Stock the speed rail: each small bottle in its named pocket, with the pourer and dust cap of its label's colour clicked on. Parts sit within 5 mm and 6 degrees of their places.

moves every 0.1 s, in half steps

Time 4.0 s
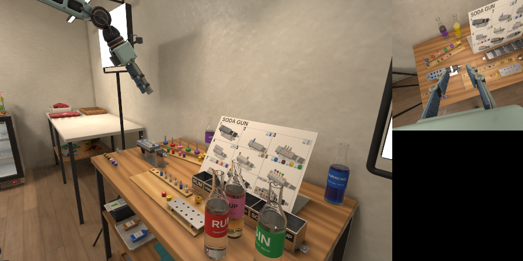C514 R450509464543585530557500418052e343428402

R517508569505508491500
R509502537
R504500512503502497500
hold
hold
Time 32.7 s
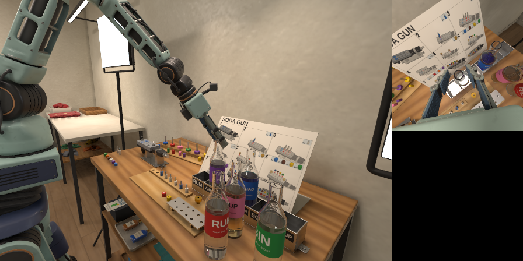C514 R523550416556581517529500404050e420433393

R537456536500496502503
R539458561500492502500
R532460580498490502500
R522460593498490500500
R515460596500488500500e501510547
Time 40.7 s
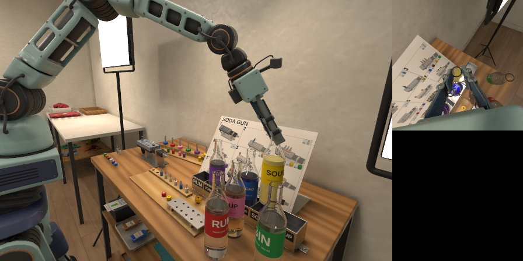C514 R555536379553585498495500400026e437446399

R487506492
hold
R498496500
hold
hold
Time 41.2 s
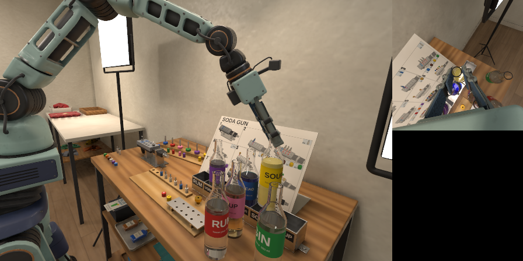C514 R554536378552585497494500400026e437446399

R498506498
R496518497
R496524497
R498524500
R500530500
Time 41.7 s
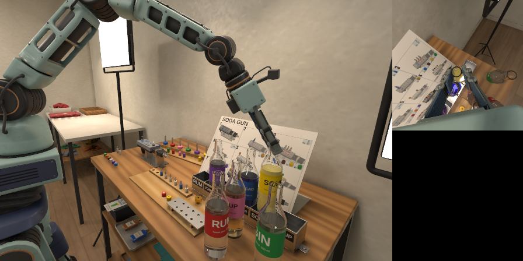C514 R554542377553585497494500400026e439447398

R500540500
R498546500
R496544499
R498530500
R498518500
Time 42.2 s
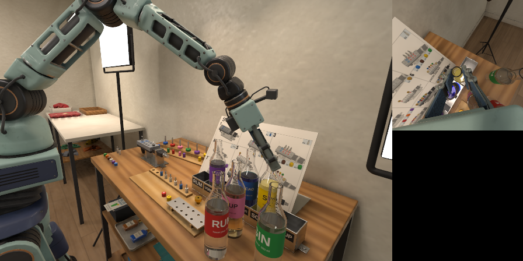C514 R554553377553585497494500400026e442450397

hold
hold
R498502500
hold
R500504500500500500523
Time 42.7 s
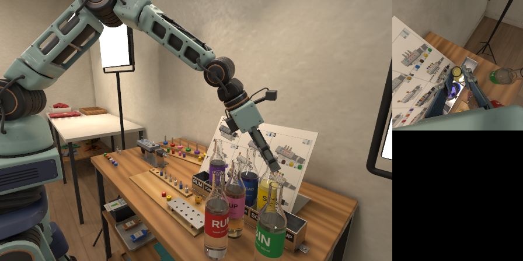C514 R554554377553585497494500400026e443450397

hold
hold
hold
hold
hold
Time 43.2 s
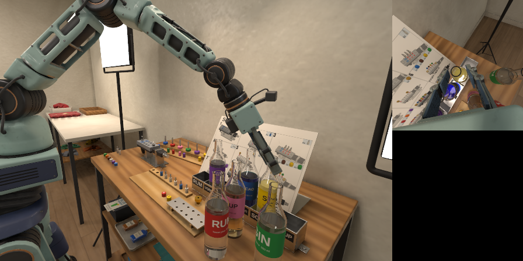C514 R554554377553585497494500400050e443451397

hold
hold
R494476501500500502500
R486454500499500504500
R469444493501502504500
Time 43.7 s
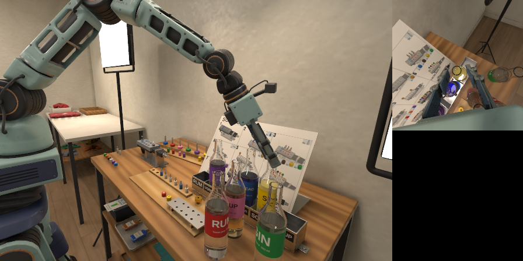C514 R553550377552585497494500400050e441448398

R448452482501504504503
R425464474501506506500
R409476474501506508500
R416486483
R435494490499502504500
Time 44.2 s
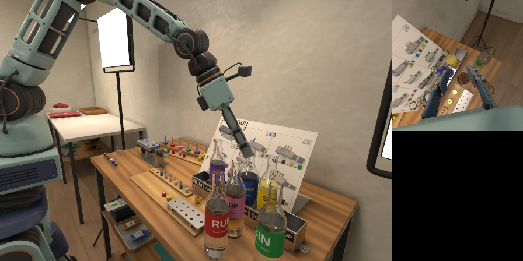C514 R532540372548588496490501401053e426437396

R464500496499502504500
hold
hold
hold
hold
hold
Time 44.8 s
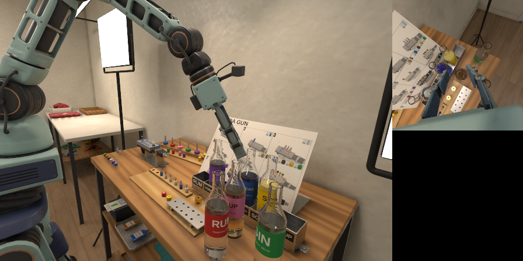C514 R529540372547588495489500401053e423435396

R498518498
R498538498
R498552500
R500552502
R498546500
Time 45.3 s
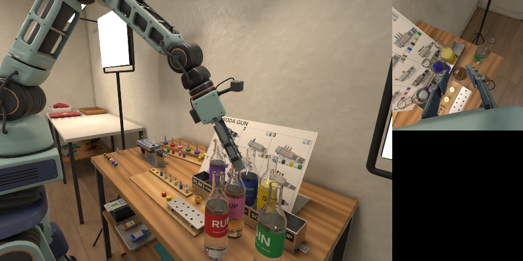C514 R529550371547588495489500401053e427437395

R500534500
R500518500
R500506500
hold
R500500500500500500460
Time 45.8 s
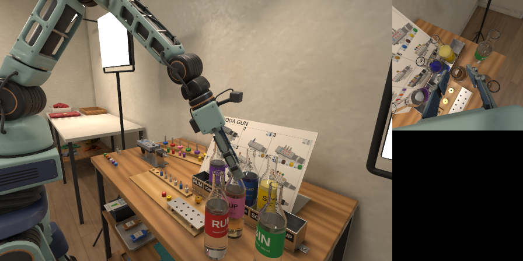C514 R529555371547588495489500401053e429439394

R500500500500500500460
R500500500500500500460
R500500500500500500460
R500500500500500500469
hold
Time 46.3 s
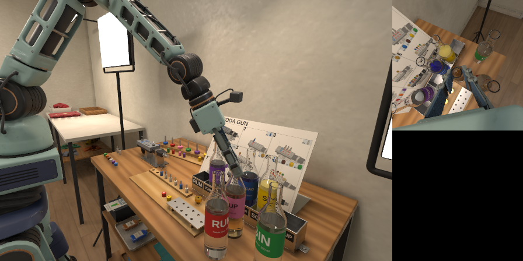C514 R529555371547588495489500401027e429439394

hold
hold
hold
hold
R500474500
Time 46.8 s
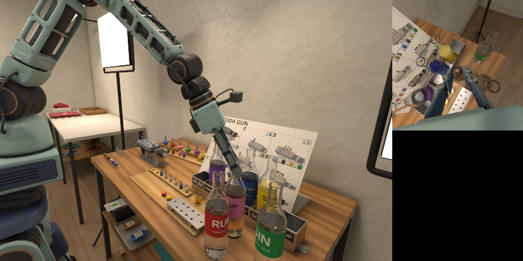C514 R528555371547588495489500401026e429439394

R500448500
R502420500
R500410498
R509420491500502498500
R525440480
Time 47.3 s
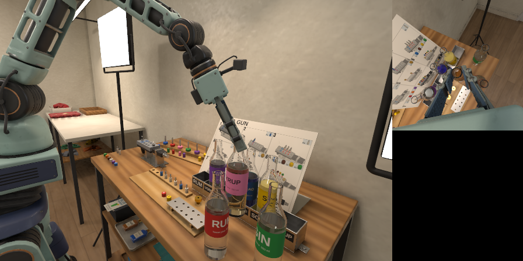C514 R530536370546589495488500401026e422434396

R550474463500506500500
R573496451498508498500e565542498
R589506451498506498500
R595502462498504498500
R594498484
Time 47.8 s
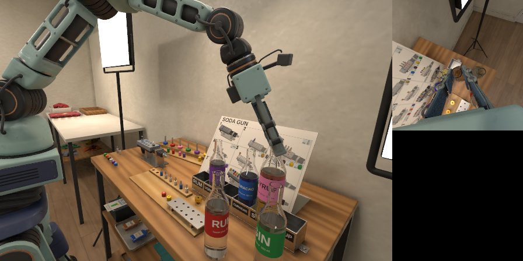C514 R551535359544589493483500401026e438446394

R590496504499498496500
R567498525499494496500
R541496533499494496500
R520494529501496496500
R509492518
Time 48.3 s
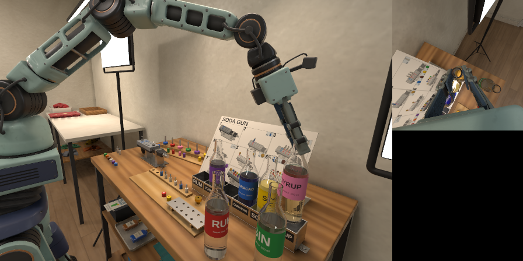C514 R565536365546588494487500401026e449458393

R501494506500498498500
hold
hold
hold
hold
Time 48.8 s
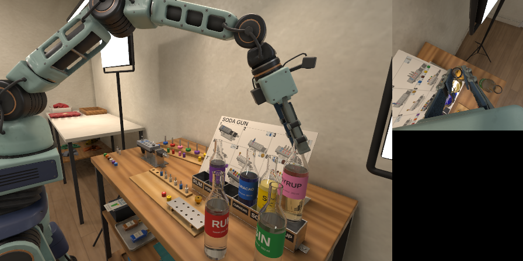C514 R565536365547588495488500401026e449457394

hold
hold
R498494498
hold
hold
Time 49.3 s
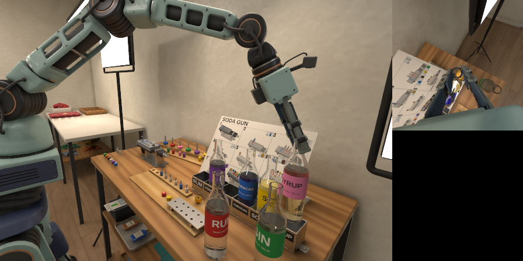C514 R565536365547588495488500401026e449457393

R498496502
hold
R498502502
R498514500
R498528500
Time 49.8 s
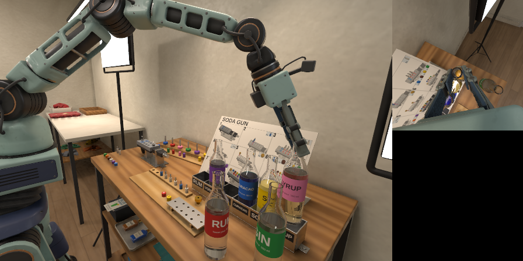C514 R565539365547588494488500401026e449458394

R500534500
R498542502
R498554502
R498550500
R498536498
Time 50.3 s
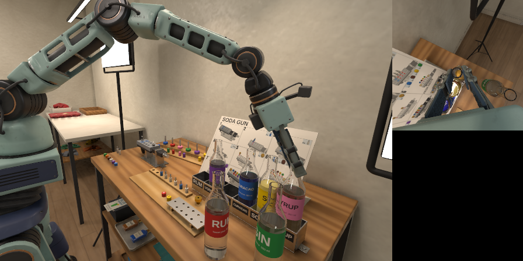C514 R565551365547588494488500401026e452461393

R498518500
R498504502
hold
hold
hold
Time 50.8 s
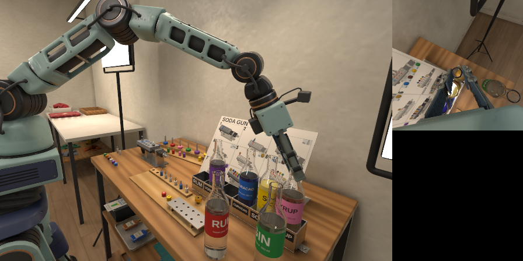C514 R565554365547588494488500401026e452462393

R498500500500500500523
hold
hold
hold
R500502500
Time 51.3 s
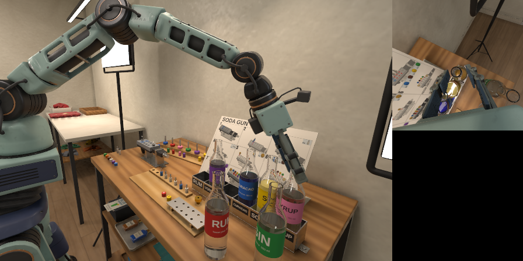C514 R565554365547588494488500401050e452462393

hold
hold
hold
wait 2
R502502500
hold
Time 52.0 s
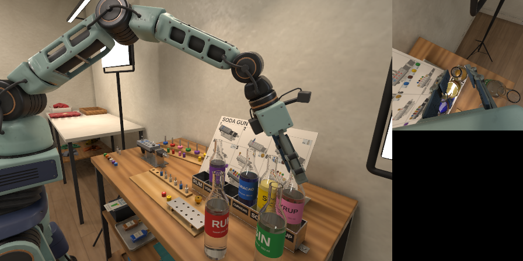C514 R565554365547588494488500401050e453462393

hold
hold
R496476501500500502500
R490454500501500504500
R476444496501502506500
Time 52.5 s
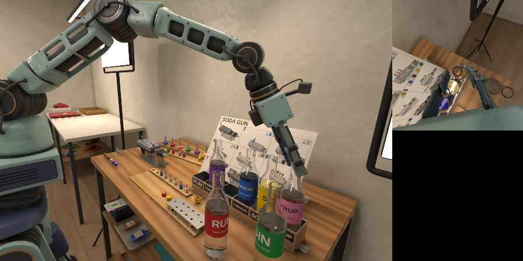C514 R563548365545589495488500401050e451461393

R460448484501504508503
R449458462501506508500
R445470437502510510500
R442486418502514510500
R444496416502516510500
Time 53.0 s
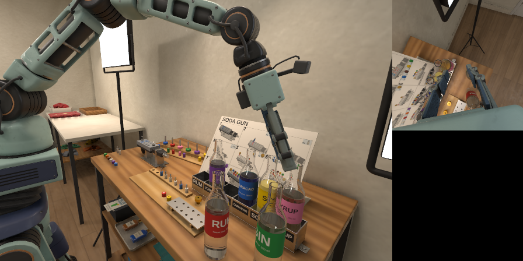C514 R551540352538592492480500402053e445452390

R454502432501512508500e496494485
R465506450501510506500
R482506475
R494502489
hold
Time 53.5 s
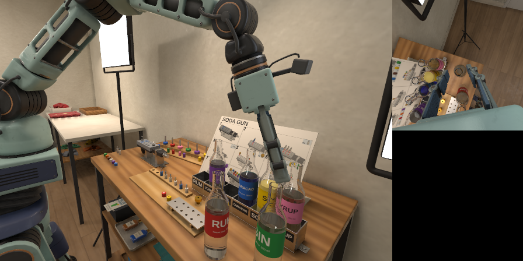C514 R543540341533594491473501404053e444451387

hold
R500520500
R498540500
R498554500
R500552500
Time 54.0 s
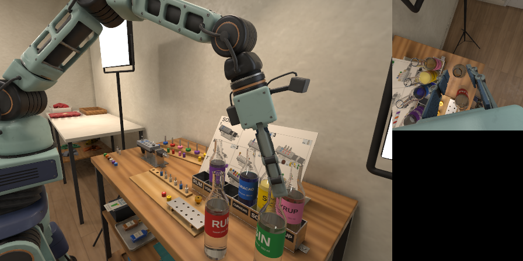C514 R542549341533594491473500404053e446453387

R502546502
R502534502
R500520500
hold
hold
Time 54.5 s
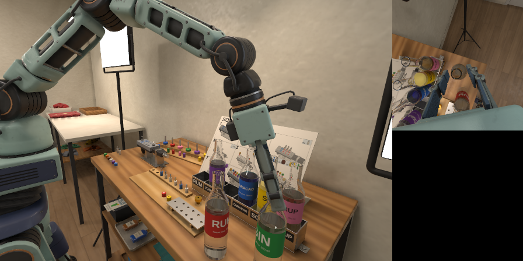C514 R543555341533594491473500404053e448455386

R500500502500500500460
R500500502500500500460
R500500500500500500460
R500498500500500500460
R500500500500500502471
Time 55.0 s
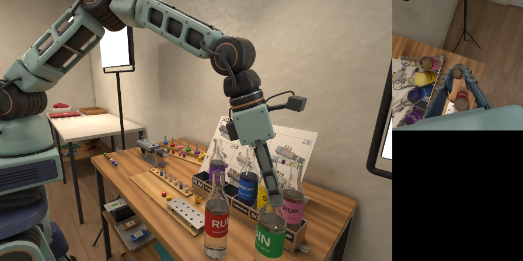C514 R543555341533594491473500404026e447455386

hold
R500500498500500500500
hold
R500500500
hold
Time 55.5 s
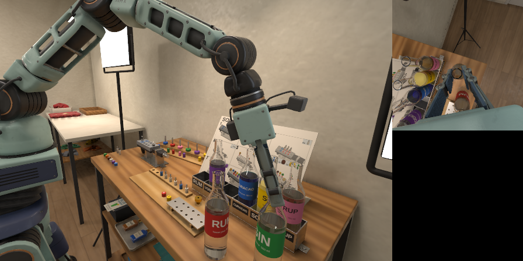C514 R543555341533594491473500404026e448456386

hold
R500474498
R500446498
R500418500
R497410504
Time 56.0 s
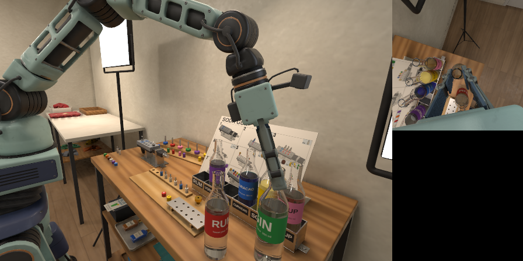C514 R542544341532594491473500404026e445453387

R493420517
R489438533
R478466565500498498500
R466490590500496500500
R458500603502494500500
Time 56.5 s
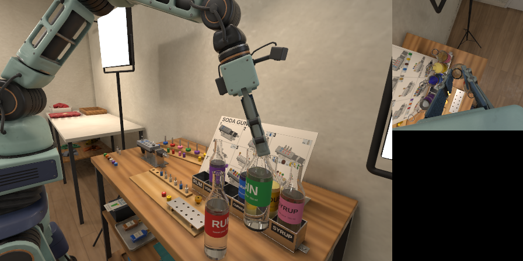C514 R537534357534594491475500403026e436444394

R452500602502492502500
R450500599502492502500
R452500600502492502500
R462500603500490500500e458480536
R473502605500488500500
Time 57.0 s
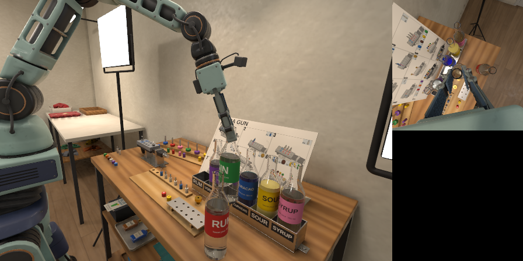C514 R526534382534594493482500402026e422436404

R499504599502490500500
R521506584502492502500
R533504560500494500500
R532502541500496498500
R521498521
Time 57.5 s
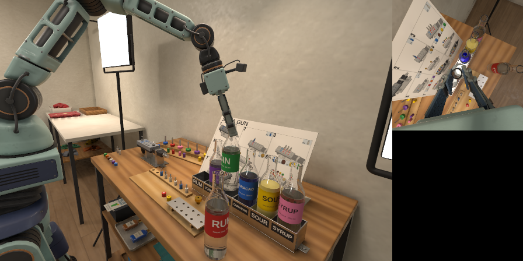C514 R531536403534594496489500401026e425439411

R511496510
R504496503
R500496502
hold
hold
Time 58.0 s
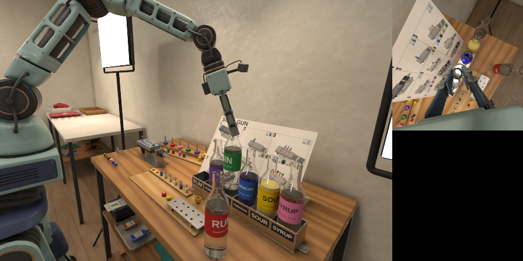C514 R533536403534594496489500401026e426440412

hold
hold
hold
R498496500
hold
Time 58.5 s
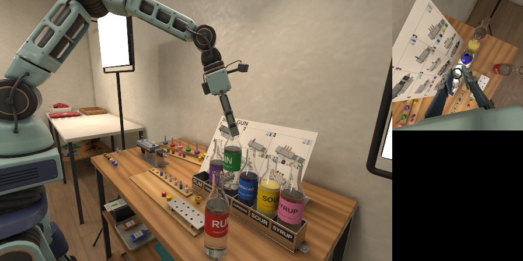C514 R532536403534594496488500401026e426440412

hold
R498508498
R500522498
R500534500
R500540500
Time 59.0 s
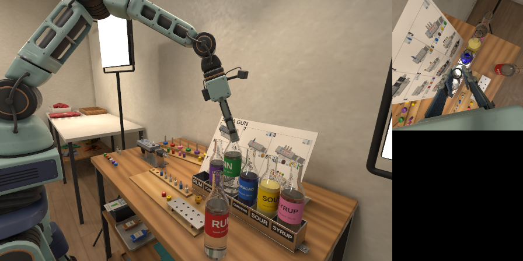C514 R533542403534594496488500401026e427441412

R498550500
R498554500
R498546500
R498528500
R498510500
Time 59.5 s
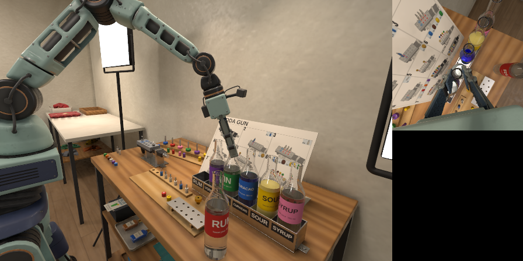C514 R533554403534594496488500401026e432445413

R498500500
hold
hold
R498502500500500500523
hold
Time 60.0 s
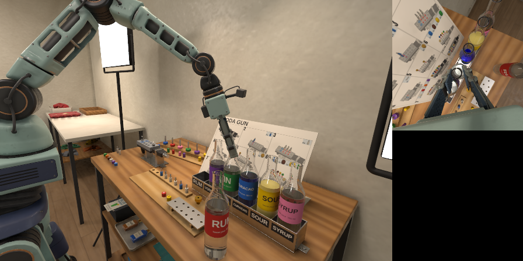C514 R532554403534594496489500401033e432445413

hold
hold
hold
hold
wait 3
R502500500
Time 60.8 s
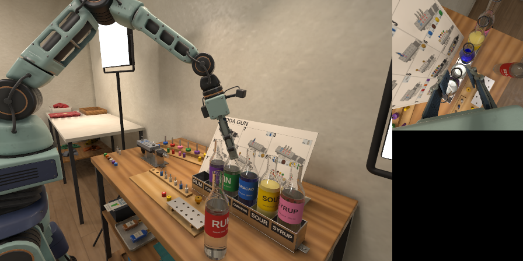C514 R532554403534594496489500401049e432445413

R502500502
hold
hold
hold
R498478500500498500500
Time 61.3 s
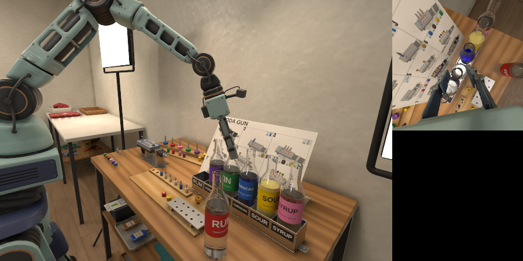C514 R532554403534594496489500401049e432445413

R494456499500496500500
R483444493500494500500
R473444482500496500503
R466454456
R466466432500504502500
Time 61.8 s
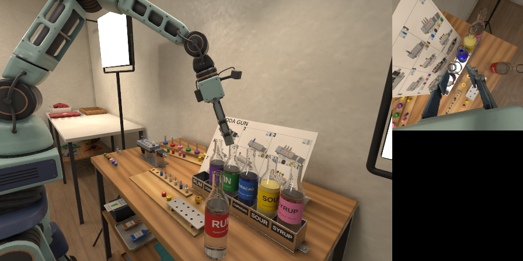C514 R526540397535594497491500400052e424438408

R470480410500508502500
R473490403500510500500
R473496399500510500500
R475500401500510502500
R477506403500510502500
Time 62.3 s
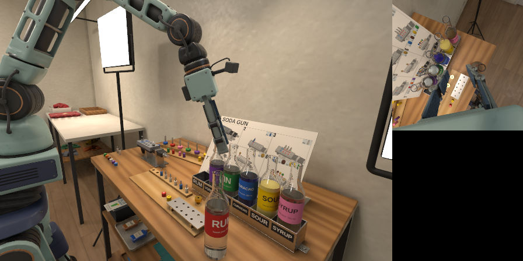C514 R519538371534594494483500402052e420434399

R479508404500512500500
R480508420500510500500
R485506443498506500500
R492504470
hold
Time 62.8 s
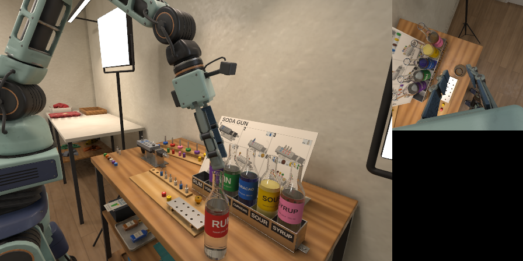C514 R515540355534594492477500403052e420433393

R500500500
hold
R500504500
R500518500
R500536502e519510507
R500548500
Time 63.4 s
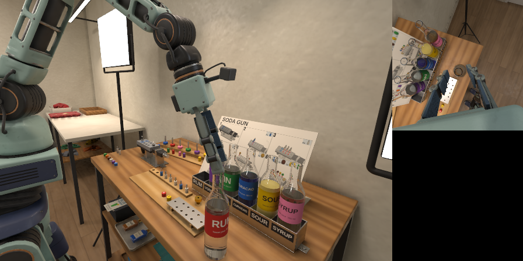C514 R515544355533594492477500403052e422434393

R500554502
R500544500
R500534500
R500518500
hold
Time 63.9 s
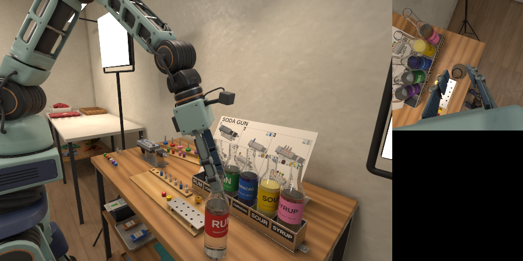C514 R515554355533594492477500403052e427437393

hold
R498500500500500500460
R500500500500500500460
R500500500500500500460
R500500500500500500460
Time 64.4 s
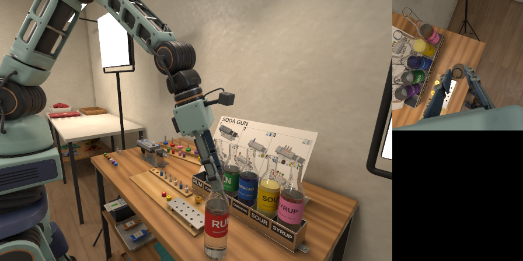C514 R515554355533594492477500403030e427437393

R500500500500500500470
hold
hold
hold
R500474500
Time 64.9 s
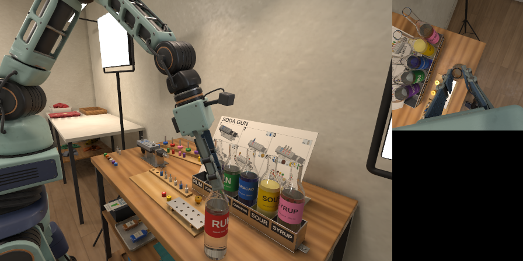C514 R515554355533594492477500403026e427437393

R500448500
R502424498
R498416502
R496422514
R491440533500496498500
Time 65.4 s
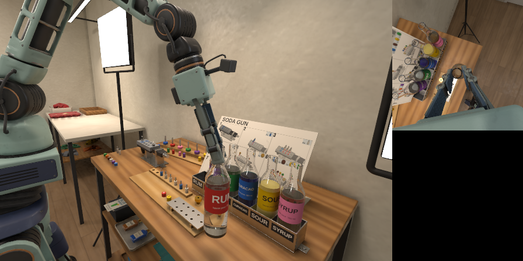C514 R514537356533594492477500403026e419433394

R484466562500490498500
R478488588502486500500
R474498603502484500500
R473502607500482500500
R471502605500482500500
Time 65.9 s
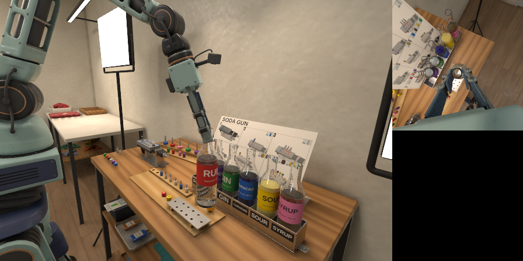C514 R509534379534594496489499401026e407428398

R471500605502480500500
R473498605502480500500
R475498605502480500500
R482498604502480500500
R490502606502478500500
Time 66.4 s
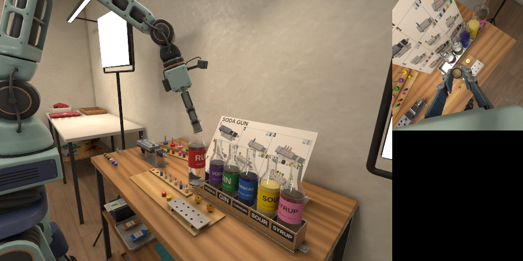C514 R502534408534594503507500400026e401426400

R509504597500482500500
R525504585500486500500
R537502562500492500500
R535502538500496498500
R524500516
